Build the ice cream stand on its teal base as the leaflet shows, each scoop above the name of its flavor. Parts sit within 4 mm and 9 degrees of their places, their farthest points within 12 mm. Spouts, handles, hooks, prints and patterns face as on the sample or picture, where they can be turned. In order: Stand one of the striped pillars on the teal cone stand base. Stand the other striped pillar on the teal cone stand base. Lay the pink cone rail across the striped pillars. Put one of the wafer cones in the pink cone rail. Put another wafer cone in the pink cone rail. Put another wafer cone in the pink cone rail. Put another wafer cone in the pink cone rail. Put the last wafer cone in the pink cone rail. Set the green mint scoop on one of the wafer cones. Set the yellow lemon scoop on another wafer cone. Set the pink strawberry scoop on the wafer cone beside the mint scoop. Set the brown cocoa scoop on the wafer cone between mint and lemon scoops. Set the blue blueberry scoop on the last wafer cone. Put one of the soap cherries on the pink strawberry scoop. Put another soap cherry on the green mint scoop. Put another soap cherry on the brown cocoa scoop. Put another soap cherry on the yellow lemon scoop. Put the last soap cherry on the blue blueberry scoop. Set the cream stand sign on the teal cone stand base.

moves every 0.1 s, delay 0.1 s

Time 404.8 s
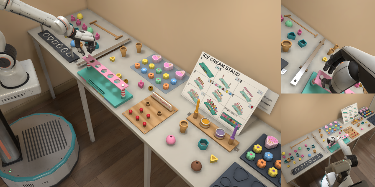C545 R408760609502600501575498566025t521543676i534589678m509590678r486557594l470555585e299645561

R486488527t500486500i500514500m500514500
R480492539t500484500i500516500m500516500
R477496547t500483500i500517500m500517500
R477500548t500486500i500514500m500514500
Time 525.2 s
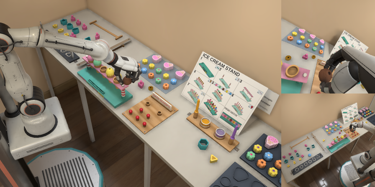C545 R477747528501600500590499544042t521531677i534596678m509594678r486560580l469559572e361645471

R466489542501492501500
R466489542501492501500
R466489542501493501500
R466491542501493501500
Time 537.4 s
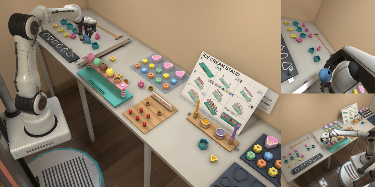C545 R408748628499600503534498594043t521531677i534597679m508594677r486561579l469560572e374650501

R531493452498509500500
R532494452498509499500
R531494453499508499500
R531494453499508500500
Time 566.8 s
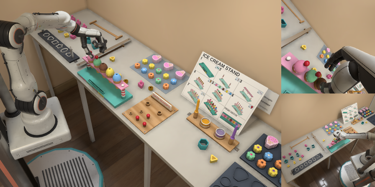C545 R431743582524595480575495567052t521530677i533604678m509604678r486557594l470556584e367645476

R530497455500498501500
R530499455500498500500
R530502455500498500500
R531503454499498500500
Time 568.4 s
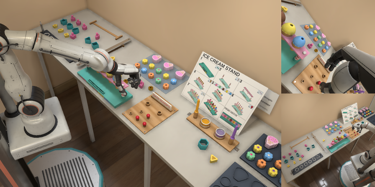C545 R484753506521596484564499577052t521530677i533604678m509604678r486557594l469556585e364645472

R511546483
R506544490499499499500
R502535495
R499523499
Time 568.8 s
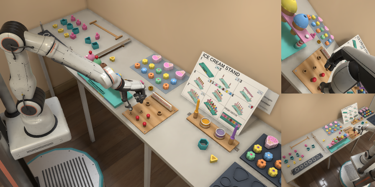C545 R489772499521596483563500577052t521530677i533604678m509604678r486557594l469556585e378646474

R498510501
hold
hold
hold
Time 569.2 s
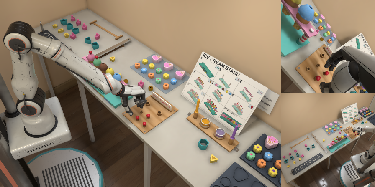C545 R489776499521596483563500578052t521530677i533604678m509604678r486557594l469556585e380646474

hold
R499500501
R499500502
hold
hold
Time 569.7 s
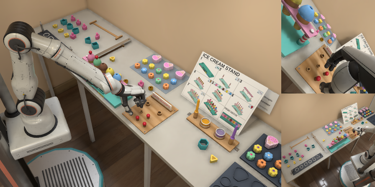C545 R488776500522596483563500578052t521530677i533604678m509604678r486557594l469556585e380646474

Rt500501500i500498500
R502505498t500505500i500494500m500495500
R505511496t500505500i500494500
R506518495t500505500i500494500m500495500
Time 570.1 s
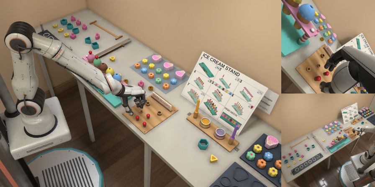C545 R489778499521596483563500578046t521533677i533599678m509601678r486557594l469556585e381646474

R505522495t500504500i500494500m500495500
R503522497500500500500t500504500i500494500m500495500
R501518499t500504500i500493500m500495500
R500513499t500504500i500493500m500495500
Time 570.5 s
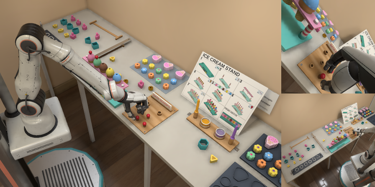C545 R491787498521596483563500578034t522538677i533592678m509594678r486557594l469556585e390648474

R499509499t500505500i500493500m500495500
R499504500t500505500i500493499m500495500
R499501500t500505500i500493499m500495500
Rt500505500i500494500m500495500
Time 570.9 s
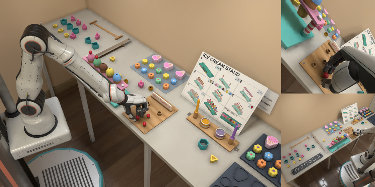C545 R491791498521596483563500578020t522544677i534583678m509588678r486557594l469556585e394649475

Rt499500500i500498500m500495500
Ri500501500m500495500
Rm500495500
Rm500495500
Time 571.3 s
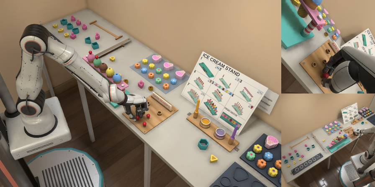C545 R491791498521596483563500578016t521544677i534581678m509582678r486557594l469556585e394649475

Rt500504499i500498499m500499499
Rt501507499i499497499r500500497l501500498
Rr500500496l501501496
Rt500505499m499498499r500500496
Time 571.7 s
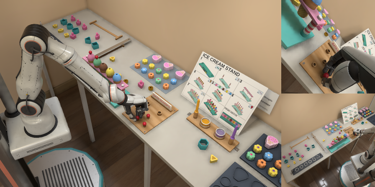C545 R491791498521596483563500578014t521546677i534581678m509581678r486557592l470556583e394649475

Ri500497499r500501496l500501497
Rr500501497l500500497
Rr500501497
R500498500
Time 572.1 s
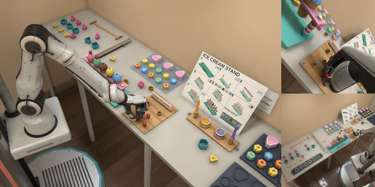C545 R491791498521596483563500578013t521546677i534581678m509581678r486558587l470557579e394649475

R500491500
R499480500
R498468501
R498458503
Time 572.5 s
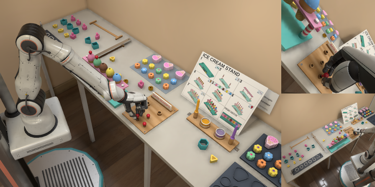C545 R491785498521596483563500578013t521546677i534581678m509581678r486558586l470557578e390648474

R496451506i499497499
R492449510500501500500t500505499i499496499r499501499l500501499
R487451516r499501498l500501498
R484454523500501499500
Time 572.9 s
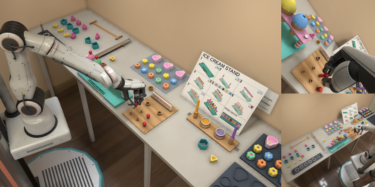C545 R488764502522596483563499577013t521546677i534580678m509581678r486559586l469557577e374645473

R479460530500502499500
R475469535499502499500
R475479537500502499500
R476487535500502499500
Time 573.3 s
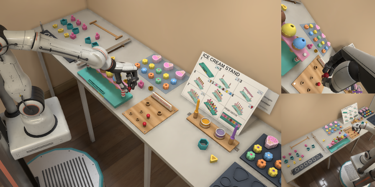C545 R479748515524595481566498576013t520546677i534580678m509581678r485559584l469558576e357645470

R475492535500502499500
R475493535501503499500
R475494536501503499500
R474495538500502499500
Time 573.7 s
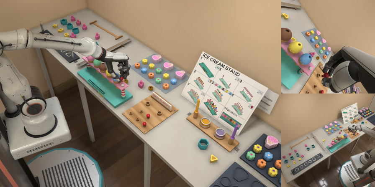C545 R468745530526594480569497573013t520546677i534580678m509581678r485559584l469558576e352646464

R472495541500502499500
R470494543500503499500
R469494544500503499500
R470495543500502499500
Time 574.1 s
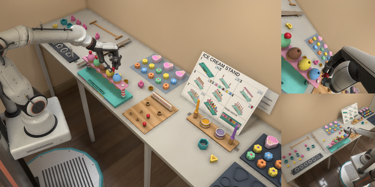C545 R456742548528593478571496570013t520546677i534580678m509581678r485559584l469558576e355646461

R469497544500502499500
R470501542500503499500
R472505539501503499500
R480510528
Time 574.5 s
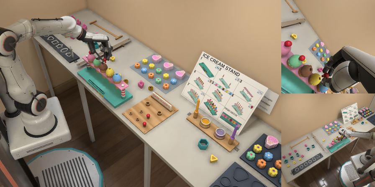C545 R442741568530592476574493567013t520546677i534580678m509581678r485559584l469558576e363645467

R489513516500500500500
R496510505
Rt501504499
Ri499497499m500499500
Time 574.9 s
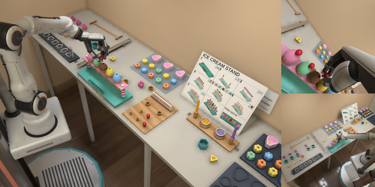C545 R438746574530592475575493566013t520546677i534580678m509581678r485559584l469558576e367645475

Rl501500501
Rr500500501
hold
hold
R501499498
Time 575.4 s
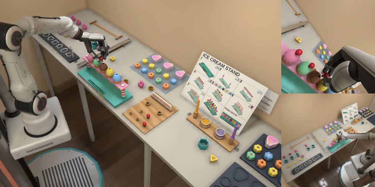C545 R438746574530592476575493566013t521546677i533580678m509581678r486559585l469558577e367645474

hold
R501499498
hold
hold
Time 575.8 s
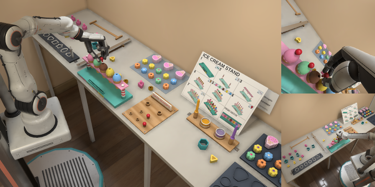C545 R438746574530592476575493566013t521546677i533580678m509581678r486559585l469558577e367645474

R501503500501500503500
R503505501501500506500
R503505500
R501504500501500501500
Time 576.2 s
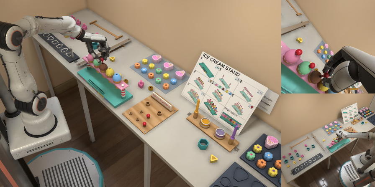C545 R438747574525594476575497566013t521546677i533580678m509581678r486559585l469558577e367645475

R500506499
R500507499
R500508499
R500507499
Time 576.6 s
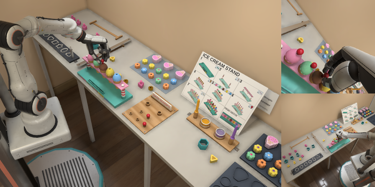C545 R438750574525594477575496566013t521546677i533580678m509581678r486559585l469558577e367645476

R500504498
hold
hold
hold
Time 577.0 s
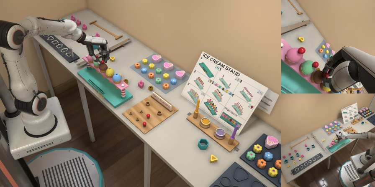C545 R438752574525594477575496566013t521546677i533580678m509581678r486559585l469558577e368645477

Rt500502500i500499500
Rt501500500i500499500m500499500
R500499499t500499500i500501500m500501500
Rt500498500i500502500m500502500
Rt500498500i500503500m500503500
Rt500497500i500503500m500504500
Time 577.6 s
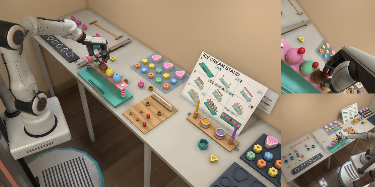C545 R438752574525594477575496566017t521544677i534582678m509582678r486559585l469558577e368645477

Rt500493500i500510500m500510500r500500503l500499502
Rt501489500i500515500m500515500
Rt501487500i500517500m500516500r500501504l500500504
Rt501492500r500500503l501500502
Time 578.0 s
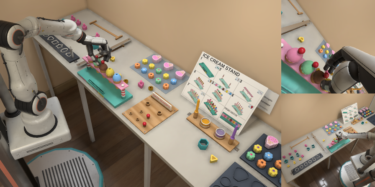C545 R438752574525594477575496566039t521535677i534595678m509596678r486559588l469557579e368645477

Rt500497500r500500503l501500502
Rl500500502
Rr500499502l500500502
Rl500499502
R500495499r500499502l501499501
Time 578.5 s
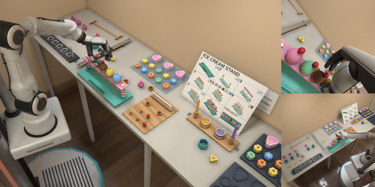C545 R438752574525594477575496566052t521529677i534603678m509603678r486558592l469557583e368645477

R500487499l501499501
R503481496500501500500r500499501
R508478490500502500500
R517482481500504501500
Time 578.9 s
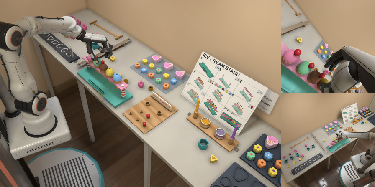C545 R439746573525594477576496565052t521529677i534603678m509603678r486557594l470555584e367645475

R528490470501506501500
R535499463501508501500
R537503462500508501500
R537505462500508500500
